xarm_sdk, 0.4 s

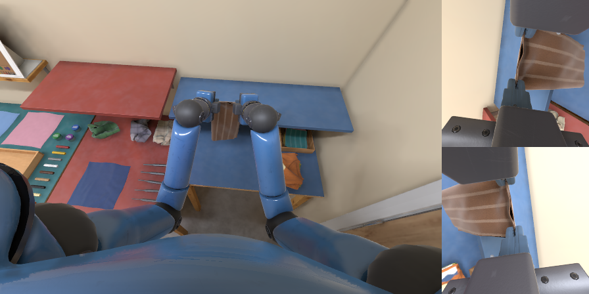R 598 -8 1244, 78 27 -57, 59 3 81, 3. L 597 86 1243, 79 -18 -58, -59 2 -81, 3. Base. Camera 98 7 1755, 51 6 -86, 11 -99 0
right.set_servo_cartesian([598.3, -8.3, 1244.3, 125.2, -7.4, 103.6])
right.set_gripper_position(23)
left.set_servo_cartesian([597.3, 85.9, 1243.4, -125.8, -5.3, -99.2])
left.set_gripper_position(25)
base.move(0.0, 0.0, 0.0)

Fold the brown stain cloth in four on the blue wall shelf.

right.set_servo_cartesian([644.2, -7.9, 1243.6, 126.1, -8.1, 103.6])
right.set_gripper_position(1)
left.set_servo_cartesian([642.7, 86.1, 1243.7, -126.7, -5.6, -98.7])
left.set_gripper_position(38)
base.move(-0.1, 0.0, 0.0)
